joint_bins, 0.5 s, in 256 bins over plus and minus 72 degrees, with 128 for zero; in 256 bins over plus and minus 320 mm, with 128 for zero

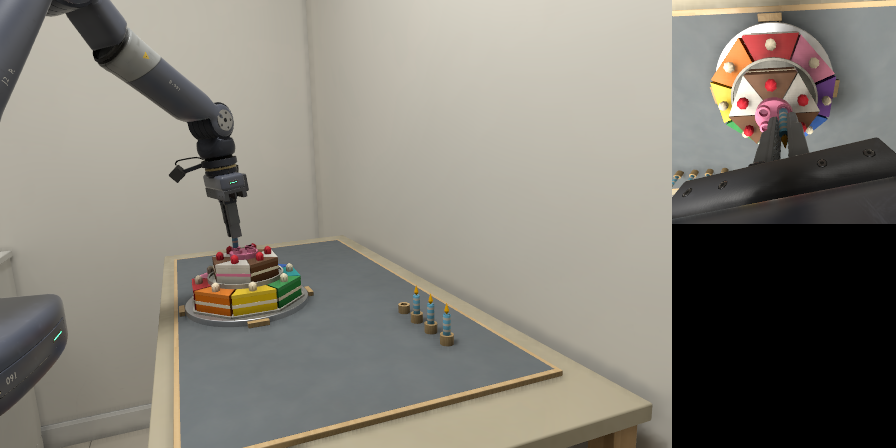R joints -50 43 78 -3 52 27, 406 392 164, 10 5 -99, -42 91 0, 11. Torso joints 548. Base. Camera 484 -577 348, 14 97 -19, 99 -15 -5

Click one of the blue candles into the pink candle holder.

128 130 128 128 126 128 19 128 128 128 128
